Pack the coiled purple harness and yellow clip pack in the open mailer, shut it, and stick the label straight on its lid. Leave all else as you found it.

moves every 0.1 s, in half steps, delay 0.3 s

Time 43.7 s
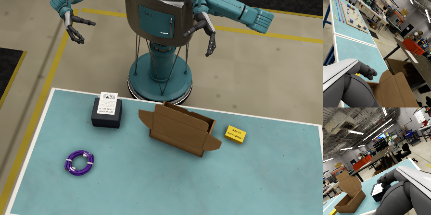C558 R430787533592522466467493406096t515488623i521606624m504606625e400819633 L548749484447522418417465544096t515512623i521394624m504394625e618749520

hold
R500494500 L500494502
R500478502e502484500 L502478504e500482504
R502460504498500500500e504466500 L502460504498500500500e502468508
R502448504e502456498 L502448504e500462506
R500450500e500456496 L500450502e496466504
R498458498e502458498 L498458496e496468502
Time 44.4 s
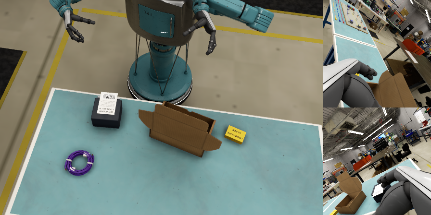C558 R430784533592522466467492406096t515488623i521606624m504606625e400817633 L548745484447522418417465544096t515512623i521394624m504394625e618748520

R500466498e504460500 L498464496e498470504
R500476498502500500500e508466502 L500476498502500500500e502474504
Re508482500 L500492496
R498502498
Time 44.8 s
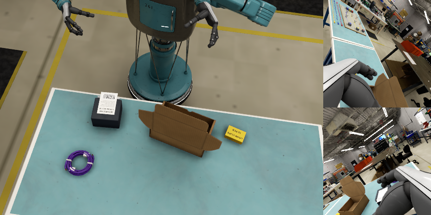C558 R430773533592522466467492406096t515488623i521606624m504606625e400808633 L548735485447522418417466545096t515512623i521394624m504394625e617740522

hold
hold
hold
hold
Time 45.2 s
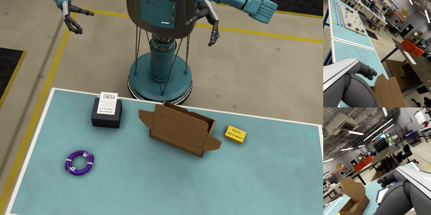C558 R430772533592522467467493406096t515488623i521606624m504606625e401804633 L548733484447522418417465544096t515512623i521394624m504394625e617737522

B504505500
B510512500
B516520500
B521527500
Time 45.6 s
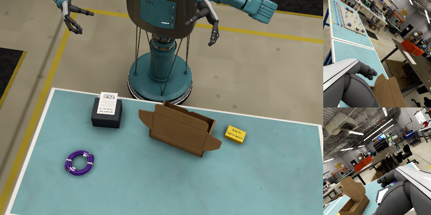C558 R430772533592522467467493406096t515488623i521606624m504606625e401804633 L548733484447522418417465544096t515512623i521394624m504394625e617737522

B527534500
B532540500
R502500496 B535545499
B538548499
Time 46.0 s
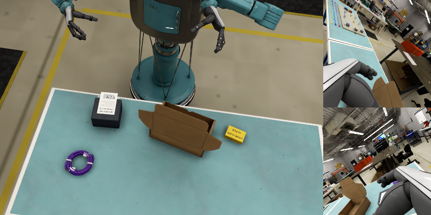C558 R436772522592522466467493406096t515488623i521606624m504606625e406804624 L555733473447522418417465544096t515512623i521394624m504394625e622737513

L500500500 B540551500
B541552500
B542552499
B541551499
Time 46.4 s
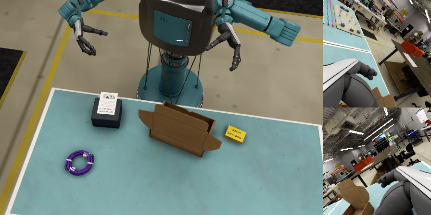C558 R450771500592522466467493406096t515488623i521606624m504606625e419804603 L568733451447522418417465544096t515512623i521394624m504394625e635737492

B539549500
B536546500
B532541500
B528535500
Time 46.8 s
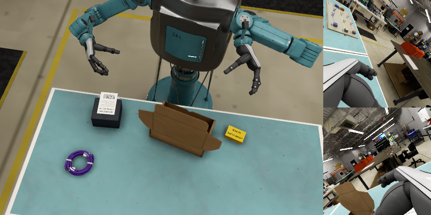C558 R464772475592522466467493406096t515488623i521606624m504606625e434804577 L582733425447522418417465544096t515512623i521394624m504394625e649737466

B523529500
B517522500
B512515500
B506507500
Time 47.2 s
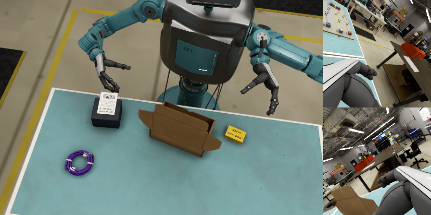C558 R476772455592522466467493406096t515488623i521606624m504606625e446804557 L594733406447522418418465544096t515512623i521394624m504394625e662737446

hold
hold
hold
hold
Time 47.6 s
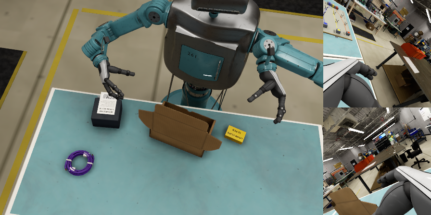C558 R479772449592522466467493406096t515488623i521606624m504606625e450804549 L597733400447522419418465544096t515512623i521394624m504394625e666737438

hold
hold
R494504494502504502500t500501500i500499500m500499500
R486512486504508504500t500506501i500494501m500493500
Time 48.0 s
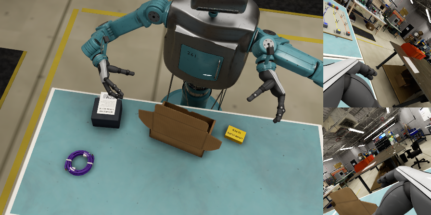C558 R479772450592522466467493406096t515488623i521606624m504606625e450804549 L597733400447522418417465544096t515512623i521394624m504394625e666737438

R472522474510514506500t500511501i500488501m500488500
R458532464514520508500t500515501i500486501m500488500
R446540454518524512500t500513500i500488500m500488500
R442546446520528514500t500512500i500489500m500488500
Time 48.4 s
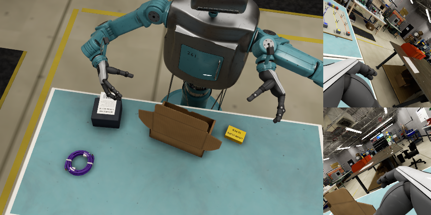C558 R477773447590525463464494407096t515491624i521602625m504603625e450803549 L597733400447522418417465544096t515512623i521394624m504394625e666737438

R440548442520532514500t500512500i500489500m500488500
R438548442520532516500t500514500i500488500m500488500
R438548444520530516500t500511500i500489500m500488500
R440550442520530514500t500506500i500497500m500498500
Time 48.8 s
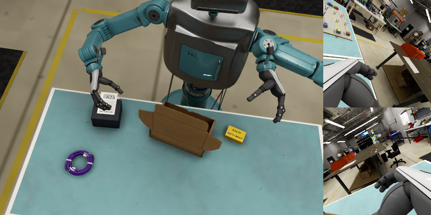C558 R466783436579538452447502415064t515507624i521586626m504587625e446798547 L597733400447522418417465544096t515512623i521394624m504394625e666737438

R440550442520532514500t500498500i500498500m500499500
R440548442522532516500t500498500i500499500m500499500
R440548440522532516500t501509499i500491499m500494499
R440550440520532516500t500502500i500498500m500498500
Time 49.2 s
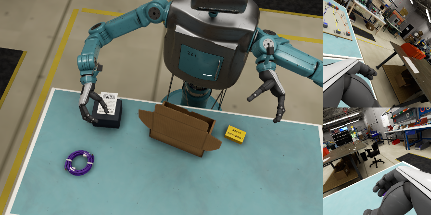C558 R452794424563553443430507429042t515519624i521575626m504577625e444796538 L597733400447522418417465544096t515512623i521394624m504394625e666737438

R442550440520532514500t500505499i500497499m500498499
R442550440520532514500t499498500i500503500m500500501
R442550438522530516500m500499500
R442550438520530516500
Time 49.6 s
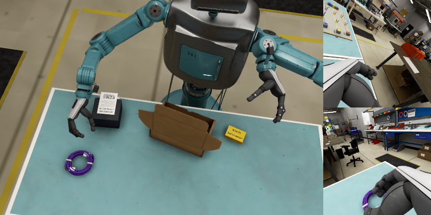C558 R438805411542568440415507448035t516522624i521571625m504574625e447796523 L597733400447522418417465544096t515512623i521394624m504394625e666737438

R448546444518528514500
R456540452516524512500
R470528464512518508500
R482516478508512506500
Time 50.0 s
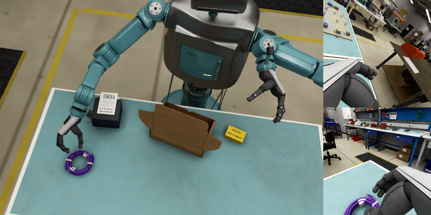C558 R425815398522580444405504469037t515521624i521573625m504573625e453794505 L597733400447522418417465544096t515512623i521394624m504394625e666737438

R492508490
hold
hold
hold
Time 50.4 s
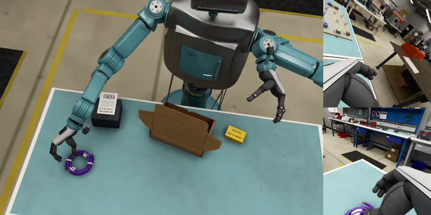C558 R419820391511585448402500480037t515521624i521573625m504573625e460788492 L597733400447522418417465544096t515512623i521394624m504394625e666737438

R502512500500504500500
R502524500500508500500
R502534500500510500500
R502540500500512500500
R502540500
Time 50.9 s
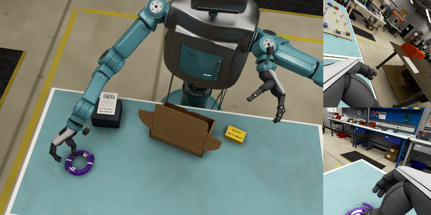C558 R419821391510585448402500481037t515521624i521573625m504573625e461788491 L597733400447522418417465545096t515512623i521394624m504394625e666737438

R502534500500504500500
R500524502
R500518500
R500510500
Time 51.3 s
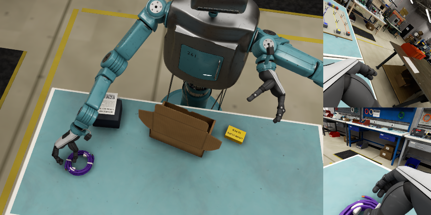C558 R419829391507585448401500488037t515521624i521573625m504573625e463791490 L597733400447522418417465544096t515512623i521394624m504394625e666737438

hold
Rt500502500i500498500m500498500
Rt500504500i500496500m500496500
Rt500504500
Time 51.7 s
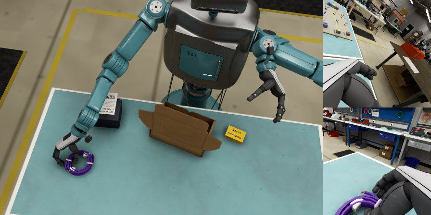C558 R419833391506585447401500489037t515521624i521573625m504573625e464791489 L597733400447522418417465545096t515512623i521394624m504394625e666737438

Rt500504500i500496500
Rt500503500i500496500m500497501
Rt500503500i500496500m500497501
Rt500503500i500496500m500496500
Rt500503500i500496500m499496500
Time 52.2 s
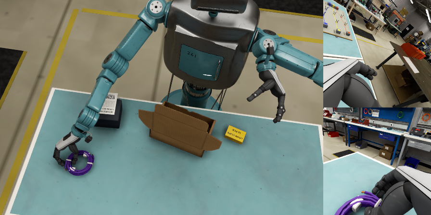C558 R419833391506585447401500489030t515525624i521569625m505570624e464792489 L597733400447522418417465544096t515512623i521394624m504394625e666737438

Rt500503500i500496500m499495500
Rt500504500i500496500
Ri500496500m500496500
Rt500504500i500495500m500496500
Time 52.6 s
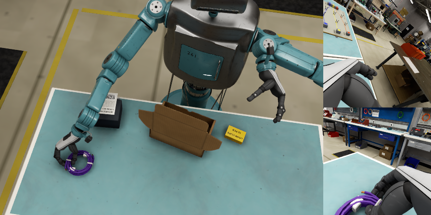C558 R419833391506585447401500489022t515528624i521564625m505566625e464792489 L597733400447522418417465544096t515512623i521394624m504394625e666737438

Rt500504500i500495500m500496500
Ri500494500m500496501
Rt500506499i500493499m500496500
Rt500501500i500498499m500495500
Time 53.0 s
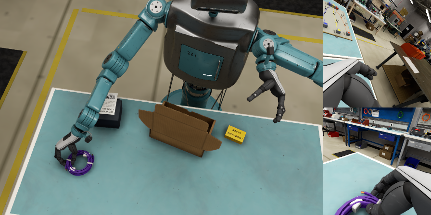C558 R419833391506585447401500489015t515531624i521561626m504562625e464792489 L597733400447522418417465545096t515512623i521394624m504394625e666737438

Rm500494500
hold
Rm500493499
Rt499509498i499495499m500497499
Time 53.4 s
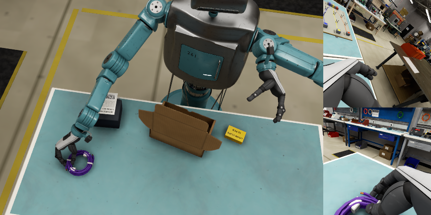C558 R419832391506585447401500489014t515530625i522559626m504560626e464791489 L597733400447522418417465545096t515512623i521394624m504394625e666737438

Rt500516495i499491497m500495497
Rt501523492i499487495m500493496
Rt501523492i499487495
hold
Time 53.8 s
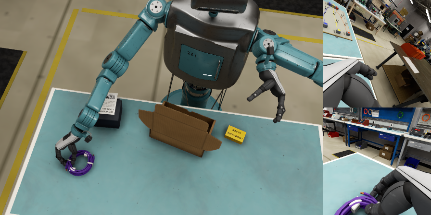C558 R419832391506585447401500489013t516529625i521558626m504557626e464791489 L597733400447522418417465545096t515512623i521394624m504394625e666737438

Rm501493497
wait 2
R502500500
R502492500
R508478506
R516462512500498500500t500516496i500491497m500495498
R530452524t500511497i500494498m500496498
